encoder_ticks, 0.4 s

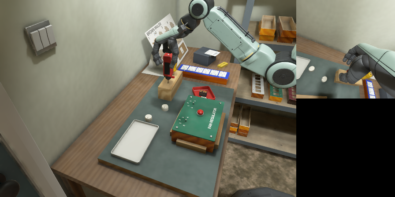R joints -54 24 103 -2 -90 11, 432 515 250, -6 6 -100, 71 70 0, 45, tips 19 24 148, 31 89 150, 8 89 149, -13 49 80. Torso joints 742. Base. Camera -341 648 649, 80 -5 -60, -10 -99 -6
1434,2324,3219,2028,1022,2169,45,19,24,148,31,89,150,8,89,149,-13,49,80,742,0,0,2048

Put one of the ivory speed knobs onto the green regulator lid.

1397,2268,3152,2031,1143,2127,39,20,24,149,31,86,150,8,92,150,-13,49,81,742,0,0,2048
